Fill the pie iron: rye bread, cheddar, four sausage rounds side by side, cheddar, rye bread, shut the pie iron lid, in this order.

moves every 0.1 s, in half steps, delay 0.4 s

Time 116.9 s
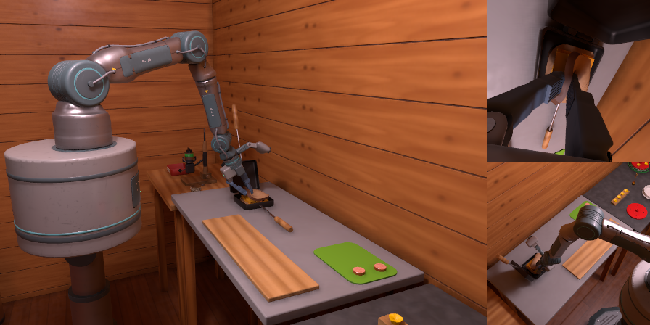C514 R504633633543588518582453534008e449489592

R498498496
hold
R498494496499500497500
R499478497499500490500
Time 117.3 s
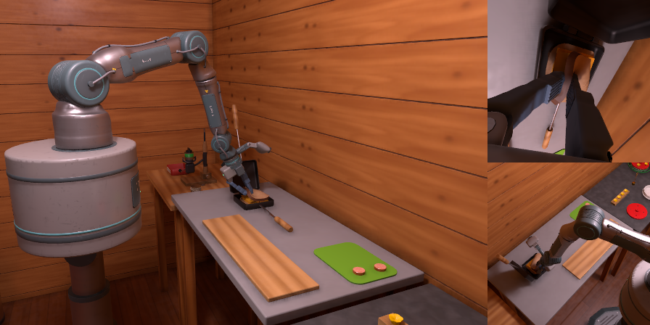C514 R504633632543588518581453534008e449489592

R501464498501500484500
R504462498500500481500
R509466501501500479500
R516470505504500479500
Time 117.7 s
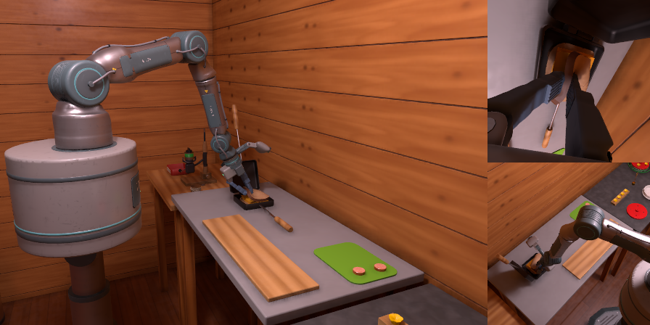C514 R504631632546587518580451534008e448488592

R524472508507498478500
R528474508509498478500
R530476509511498479500
R529478511511500479500
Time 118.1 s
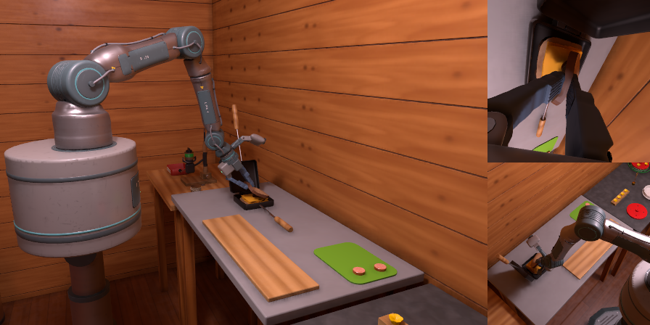C514 R507624633558579519572439534008e445485594

R525476509513500480500
R519472507516498482500
R512468503517498484500
R506472501511500490500
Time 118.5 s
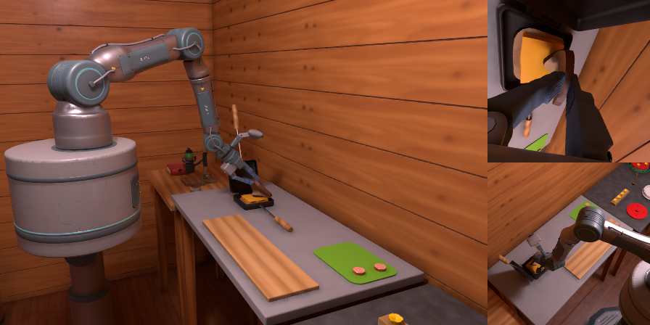C514 R513619636570567525561426529008e446487594

R500480500
R498488499501500498500
hold
hold
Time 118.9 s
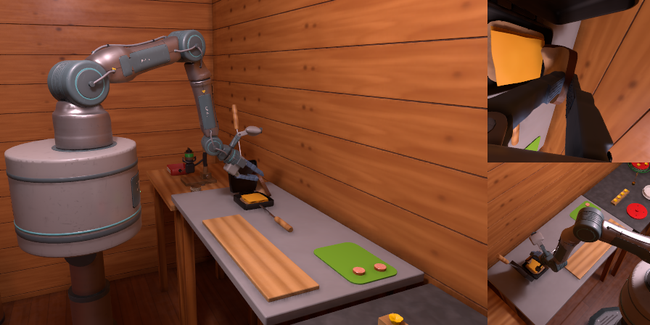C514 R516614637576556531552417522008e447487594

hold
hold
hold
hold
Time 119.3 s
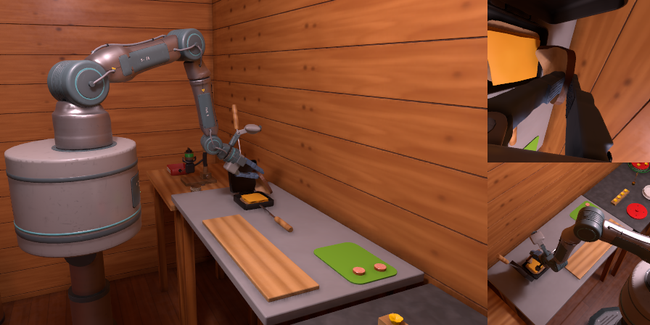C514 R516613637577556532552417522008e446487594

hold
hold
hold
hold
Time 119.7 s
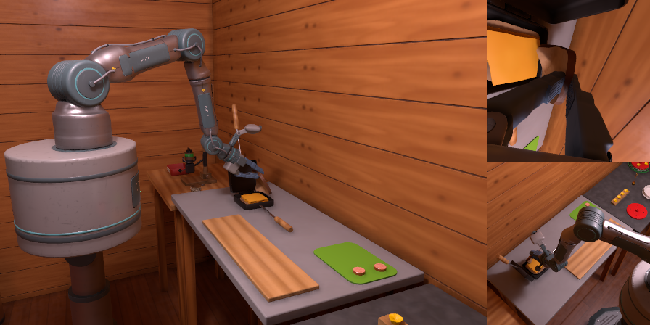C514 R516613637577556532552417522008e446487594

hold
hold
hold
hold
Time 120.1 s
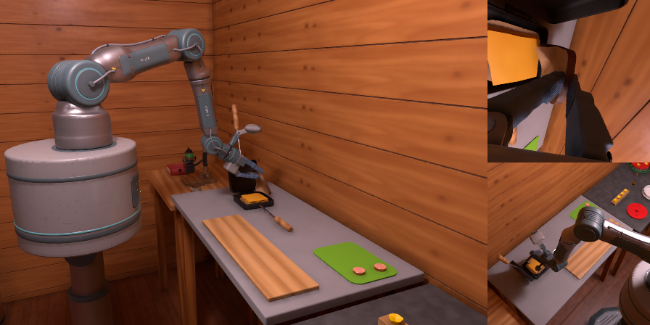C514 R516613637577556532552417522008e446487594

R502500501
R504504505499500497500
R508508505
R507512504
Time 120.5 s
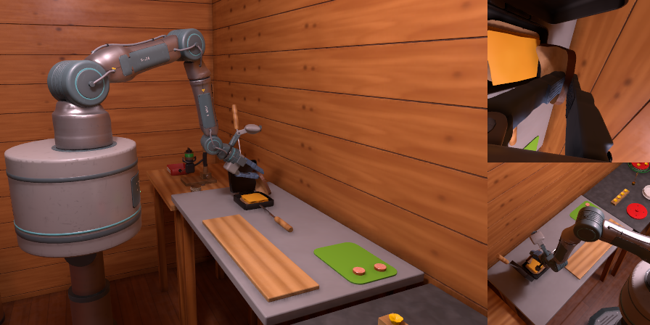C514 R516613637577556532552417522008e446487594

R506512501501500498500
R501510498
R496510495500500500500
R490510494499500502500
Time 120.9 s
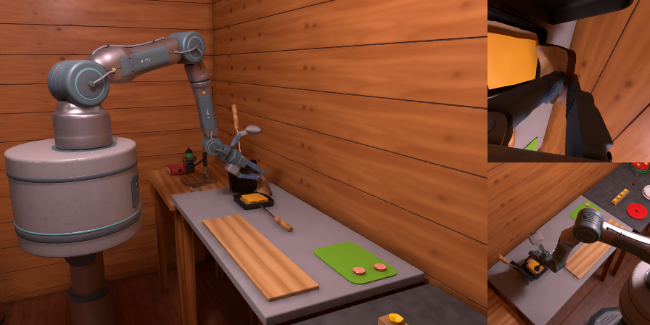C514 R518615639577555531551417522008e447490594

R482510491494500506500
R474510489491500511500
R469512485489500514500
R467514484487500518500
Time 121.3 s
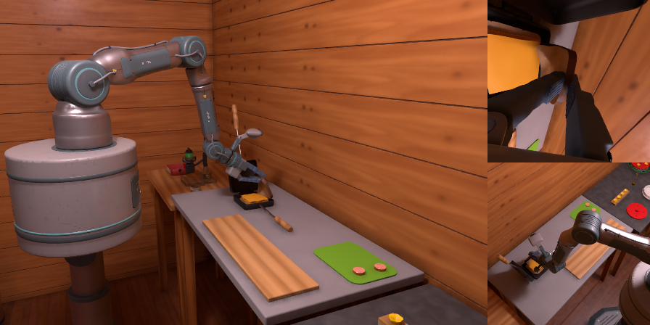C514 R518618638577555531551417522007e447493595

R467514484487502520500
R467516484487502520500
R467518484489502521500
R471516486492502521500
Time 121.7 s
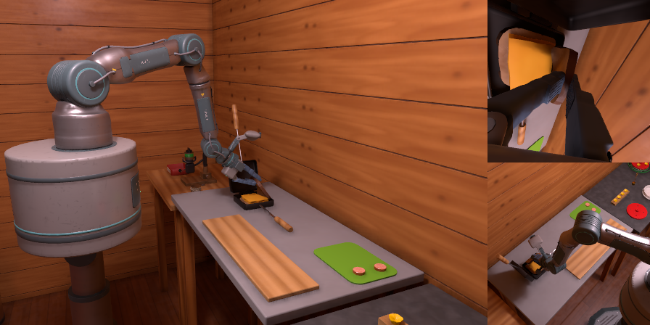C514 R512622636571565526559424529008e446490595

R484506492
R493500496498500503500
hold
hold
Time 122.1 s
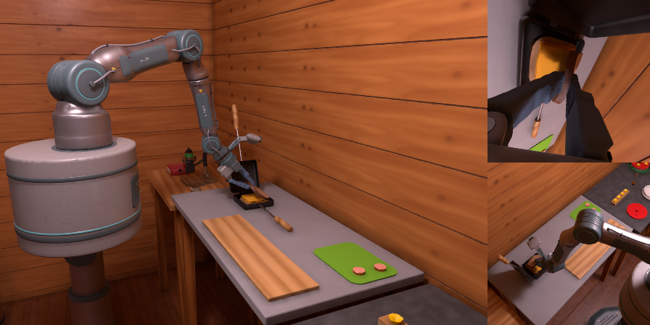C514 R505626634561577519570437533008e445487595

hold
R494506494499500509500
R488514493498500515500
R490518494497502517500
R493518496498502518500
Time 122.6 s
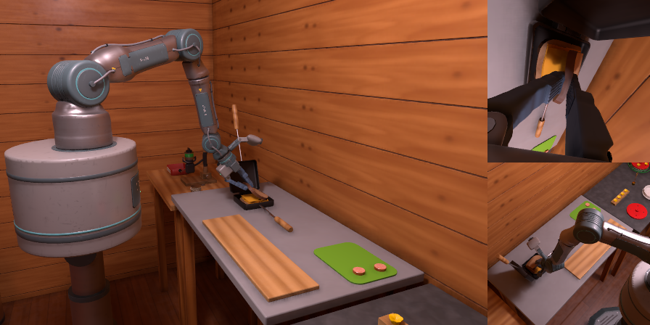C514 R505626633559578519571438534008e445487595

R497516498501500517500
R499512497502500515500
R501506498
hold
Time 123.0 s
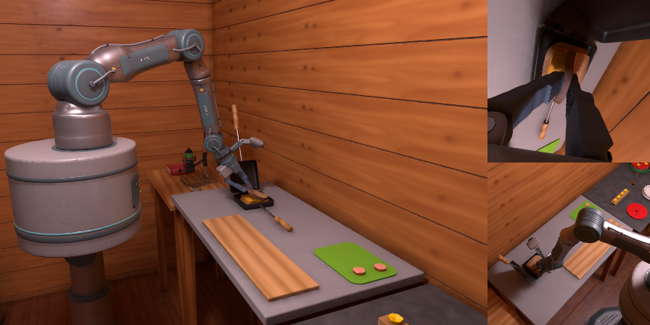C514 R503630633551584517577447535008e447488594

R497498498
hold
hold
hold
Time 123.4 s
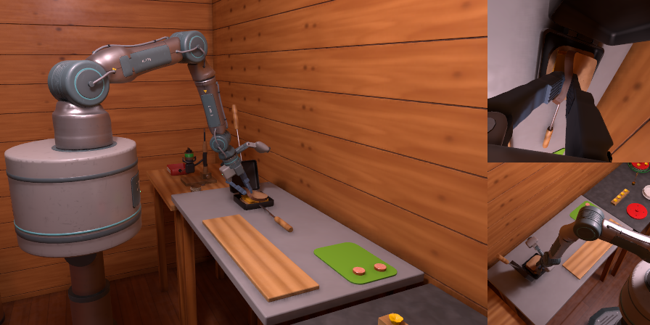C514 R504633633543588517582453534008e449489593

R498496496500500500524
hold
hold
hold
hold
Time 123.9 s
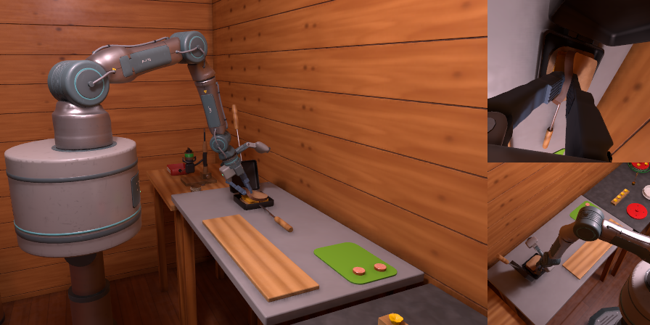C514 R503633633544588517582453534008e449489593

hold
R496488495
R494472494
R488452497498496499500
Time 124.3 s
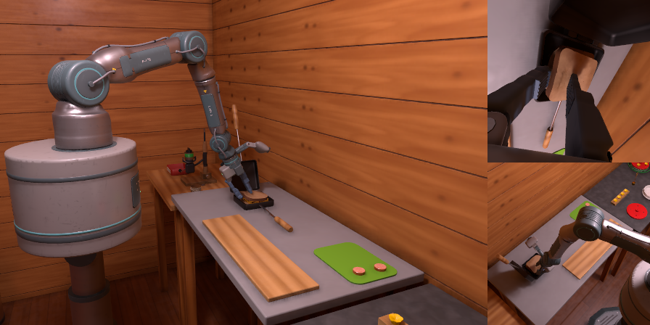C514 R503633633543588517582453534032e448489593

R481436500493492496500
R472430506487486490500
R462430512481480488500
R457434513478478486503
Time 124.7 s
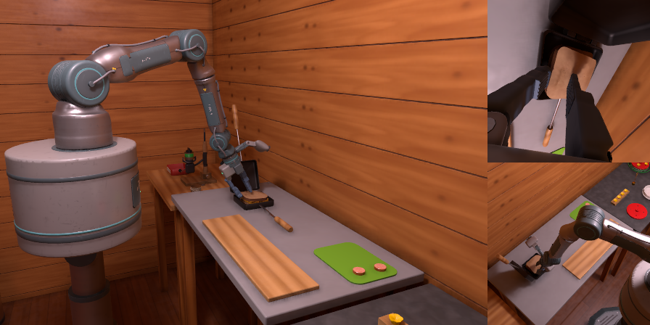C514 R503629633544588517581453534032e447484592

R458438511476476485500
R460446511475474484505
R462450512476474485500
R465452514477476484500
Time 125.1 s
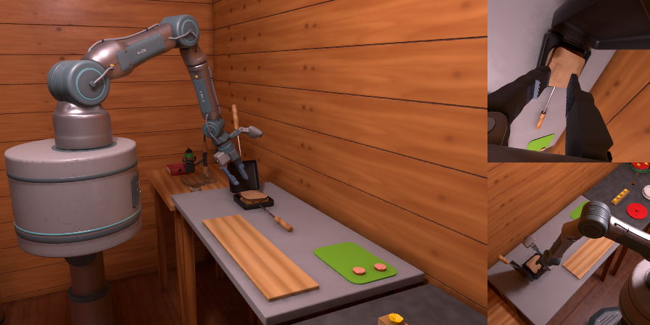C514 R497614635548587514573452549032e438472593

R467454512477476484500
R465456514476476485503
R467456515476476485500
R469456516477476484500
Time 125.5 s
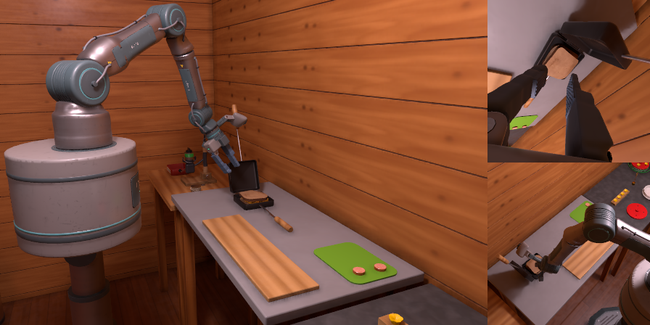C514 R488603639556583508556455570037e428465596

R472458515477474484500
R474456519477474484503
R475456522476476485500
R475456525476476485500
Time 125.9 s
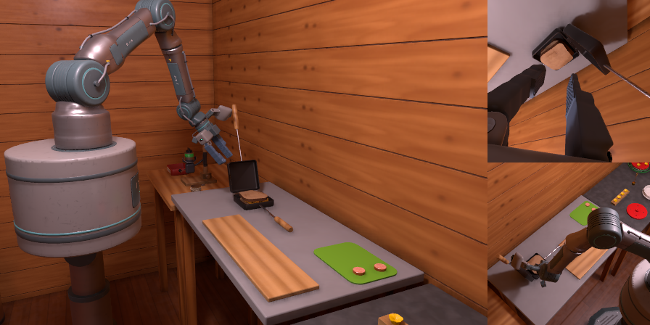C514 R481594642564577505537464586040e419461597

R479456527479476485500
R482456529479476485504
R483456532477476484500
R487456536477474484500
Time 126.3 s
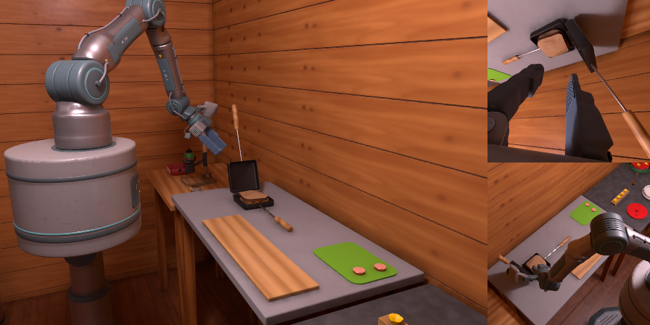C514 R476585647572570505516477596043e411458598

R491456541477474484500
R494458543476476485500
R498460548476476485500
R504458554479476485500
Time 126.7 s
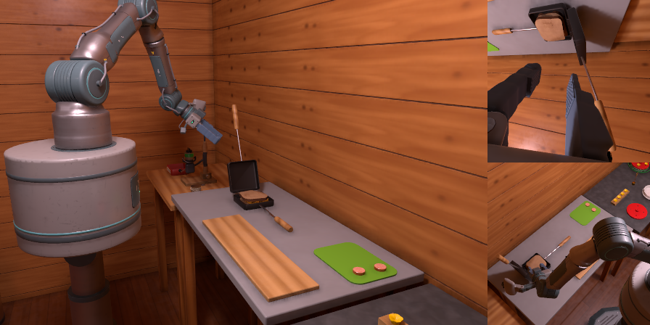C514 R472576654578562507496493600047e406457599

R510456560479474485500
R515456566479476485500
R521458572482478487500
R527472562489484491500
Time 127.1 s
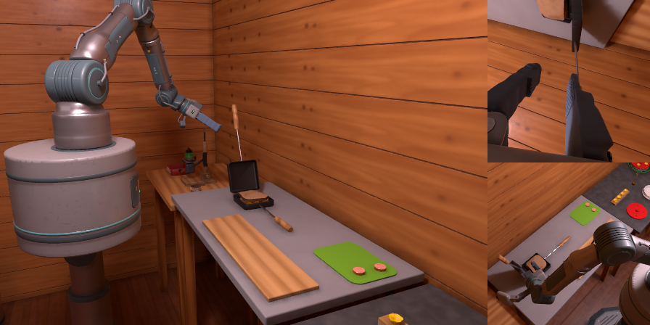C514 R472568665583554512478513597047e403458601

R532492539496492495500
R525502516
R512500503
hold
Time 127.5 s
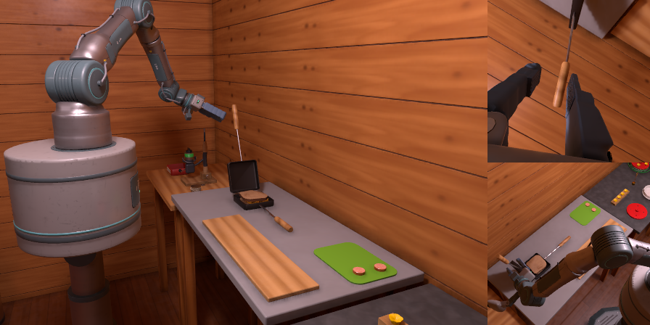C514 R476559680586548518464530589047e404462603

R496496495500500500500
hold
hold
hold
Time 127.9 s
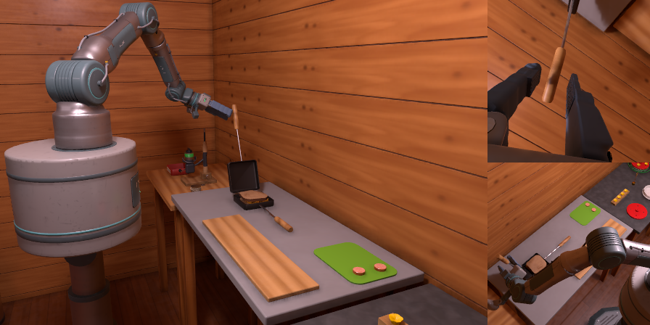C514 R481560684586547519463531588047e406464604

R521504497502500501497
R541512495502502501490
R550514491
R544510490
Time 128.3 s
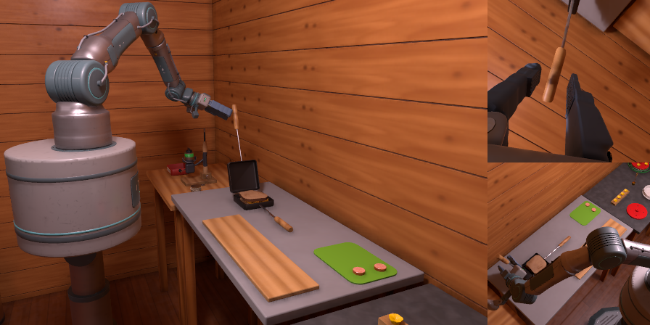C514 R480560684586547519463531587047e406464604

R525502490
R507498493
hold
hold
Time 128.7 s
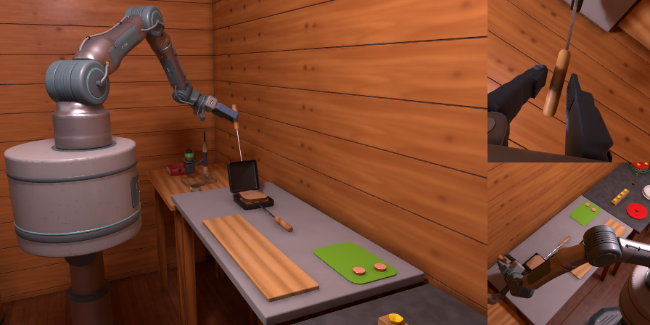C514 R490563683586548518464531588037e412467604

R499498497500500500482
hold
hold
hold
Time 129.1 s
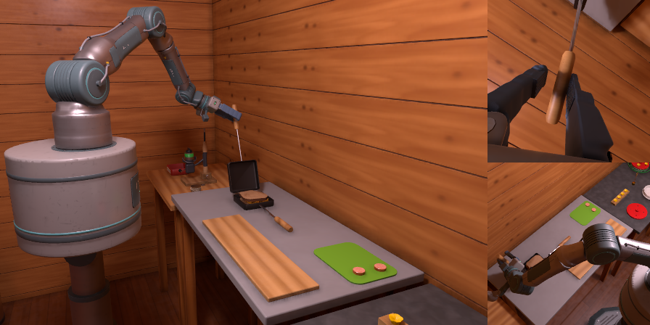C514 R491563683586548519464531588037e412468604

hold
R497496498501500498496
hold
hold
R505488480507504500500
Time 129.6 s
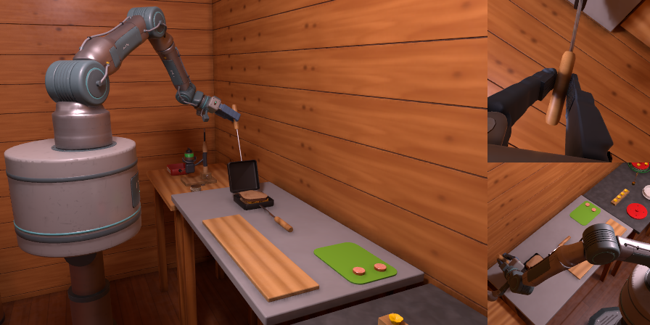C514 R492563683586548519464531588021e412468604

R514480459515506502500
R522474438524510503500
R529472426528514504500
R532476419530516505500
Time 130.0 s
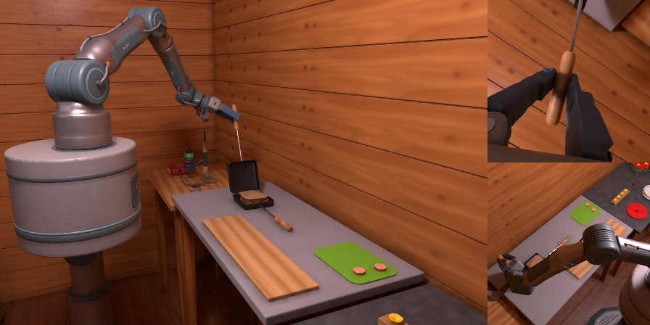C514 R492563682586547519464531588021e413467604

R535480413530516505500
R537484410532518506500
R538490408532520506500
R539496407532520506500
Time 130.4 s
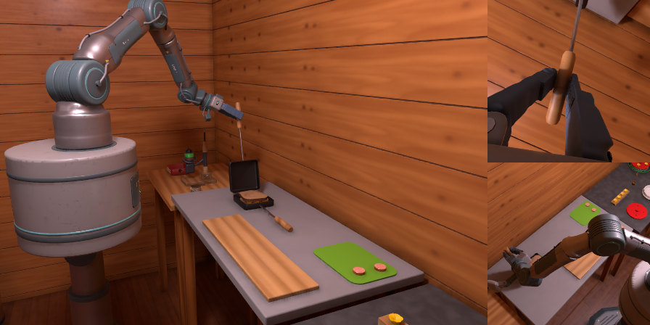C514 R497559670586546521470513595021e416457596

R538502408531520507500
R538510408530520509500
R538516408529520511500
R538524408529520511500
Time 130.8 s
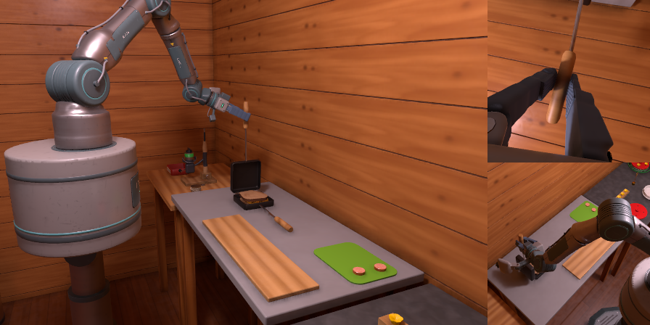C514 R505556651587544521482489598021e422450587

R537530410529520511500
R536536412528518512500
R537542414528518515500
R535548418527520517500
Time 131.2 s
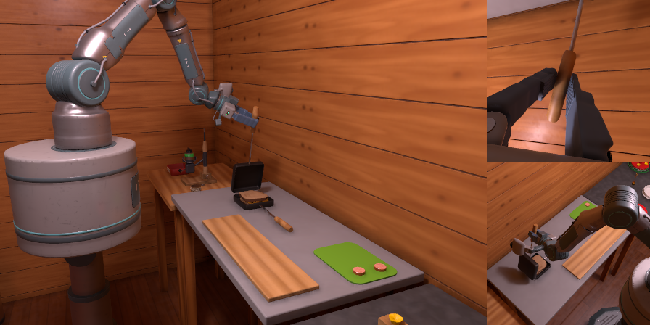C514 R513560631586546520497466594022e430448579

R531554420525520516500
R529560424526518519500
R527566427526518519500
R526572431525518520500
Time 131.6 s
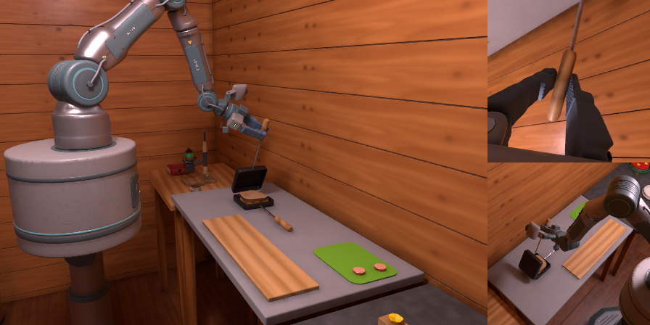C514 R522569613584551519513447584021e440450572

R523576437524516522500
R520582442525516525500
R518586445525516525500
R515590453523514524500
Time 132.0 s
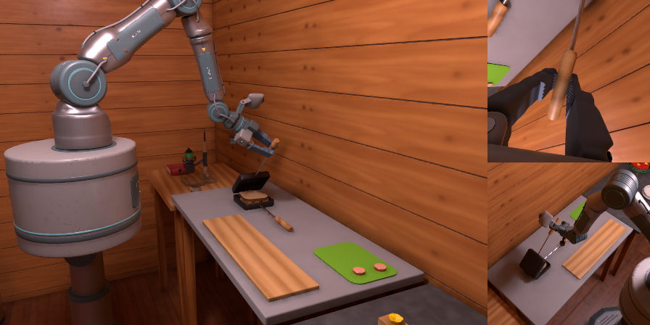C514 R529583597579559519531435570021e453457566

R512590458523512524500
R509590466522512525500
R508588472520510524500
R505578480518508521500
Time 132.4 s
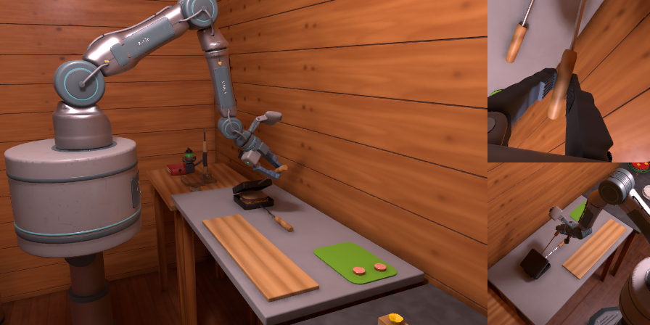C514 R534602585569568523550431553021e465469558

R501564487514506518500
R501544491510504514500
R500530496506504509500
R499516497504502505500
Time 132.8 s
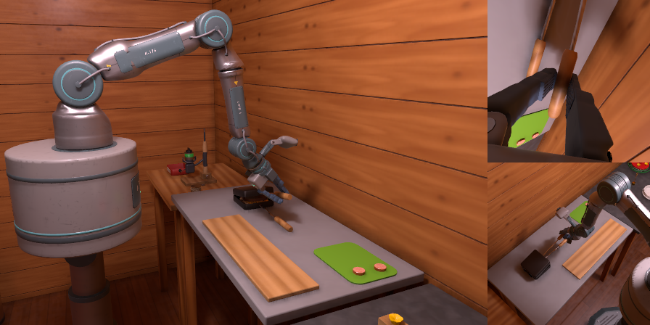C514 R536623579558576530565435538021e475484550

R499508497503502502500
R499504497503502502500
R501504498
R500502500502502501500
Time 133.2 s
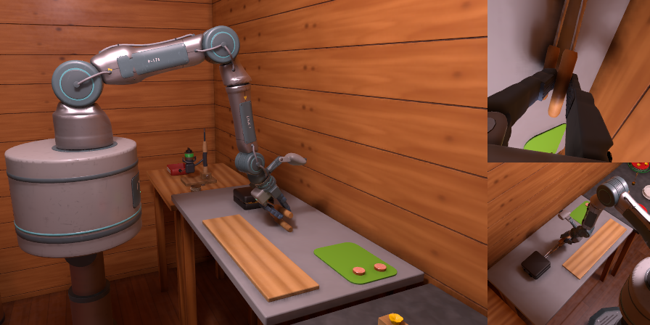C514 R537633577552579534572439532021e478491548

R500500500502502501500
R500502500
R500504500503500502500
hold
